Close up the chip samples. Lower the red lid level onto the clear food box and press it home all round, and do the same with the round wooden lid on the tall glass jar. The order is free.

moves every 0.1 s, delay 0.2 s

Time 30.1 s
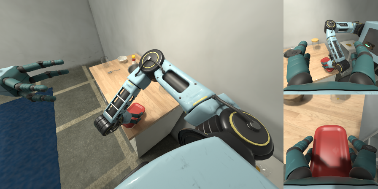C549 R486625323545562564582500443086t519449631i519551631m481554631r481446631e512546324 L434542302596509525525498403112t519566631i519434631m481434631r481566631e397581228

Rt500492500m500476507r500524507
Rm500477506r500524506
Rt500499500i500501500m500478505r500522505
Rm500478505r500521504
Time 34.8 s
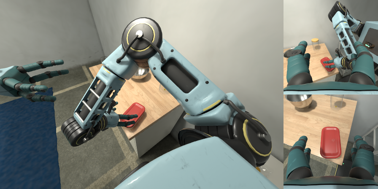C549 R477602309545562565582500443112t519434631i519566631m481566631r481435632e501522309 L434542302596509525525498403112t519566631i519434631m481434631r481566631e397581228

hold
hold
hold
hold
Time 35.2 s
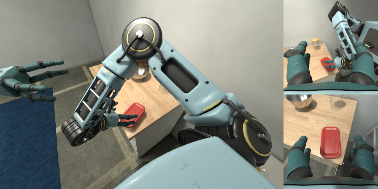C549 R477602309545562565582500443112t519434631i519566631m481566631r481435632e501522309 L434542302596509525525498403112t519566631i519434631m481434631r481566631e397581228

done
